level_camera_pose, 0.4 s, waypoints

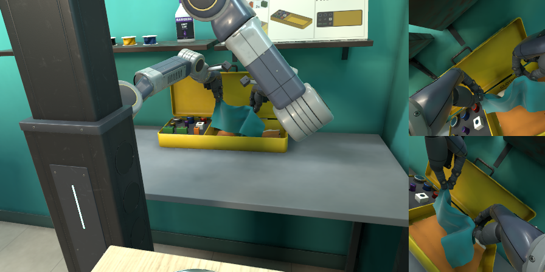R 165 350 1037, -14 94 30, -9 -31 95, 0, tips 15 45 122, 23 56 125, 6 52 123, -10 43 56, -22 42 51. L 34 302 1071, 17 95 28, -31 32 -90, 0, tips 14 -38 126, 23 -50 126, 8 -51 126, -10 -43 56, -22 -42 51. Base. Camera 480, -2 39 92, 100 6 0
R541587509486594530491469595000t500500500i500500500m500500500r500500500l500500500 L509576518517595528469532410000t500500500i500500500m500500500r500500500l500500500 B500500500

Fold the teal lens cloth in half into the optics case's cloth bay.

R544582505485595528492470595000t502509496i499494497m500498499 L510574513518595525467530411000t502478492i498510496m498510495
